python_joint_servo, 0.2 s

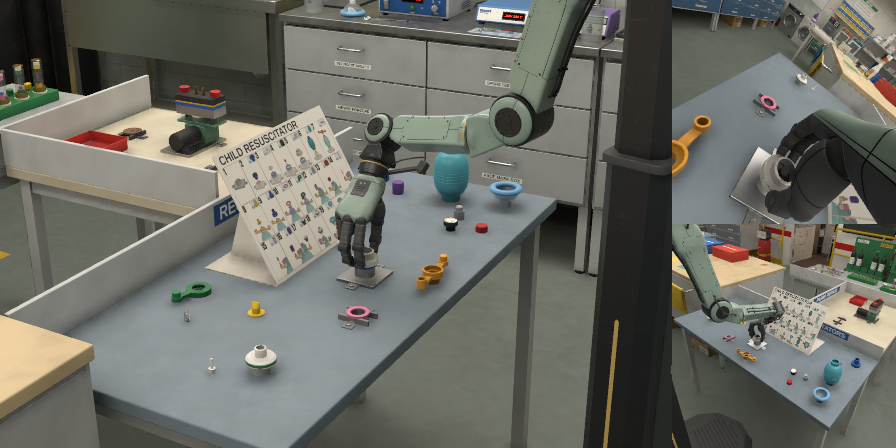R joints -3 9 71 37 -87 -102, 464 141 54, -1 0 -100, -19 98 0, 50, tips 19 21 149, 31 90 150, 8 91 150, -13 50 70. Torso joints 802. Base. Camera -915 1670 994, 64 -67 -39, -73 -68 -2
arm.servo_j([-0.056, 0.153, 1.242, 0.639, -1.513, -1.776])
arm.gripper.move(0.050)
arm.move_thumb(0.019, 0.021, 0.149)
arm.move_index(0.031, 0.090, 0.150)
arm.move_middle(0.008, 0.091, 0.150)
arm.move_ring(-0.013, 0.050, 0.070)
torso.move(0.802)
base.move(0.000, 0.000, 0.000)

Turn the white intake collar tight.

arm.servo_j([-0.047, 0.021, 1.403, 0.647, -1.305, -1.457])
arm.gripper.move(0.035)
arm.move_thumb(0.021, 0.043, 0.145)
arm.move_index(0.030, 0.080, 0.148)
arm.move_middle(0.008, 0.081, 0.147)
arm.move_ring(-0.013, 0.050, 0.069)
